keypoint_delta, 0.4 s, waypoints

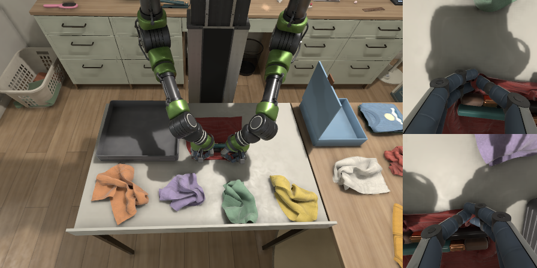R 26 850 449, -2 100 0, -100 -2 1, 0, tips 0 -6 145, 12 -1 146, -12 5 146. L 163 852 448, 2 100 0, -100 2 -3, 0, tips 0 16 143, 12 4 144, -12 2 144. Base. Camera 868, 3 83 55, 100 -3 0

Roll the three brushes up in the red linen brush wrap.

R499495503500501498500501497t500517491i500488494m500485493 L502493503498501497498501497t500489496i500509496m500508496 B500500500
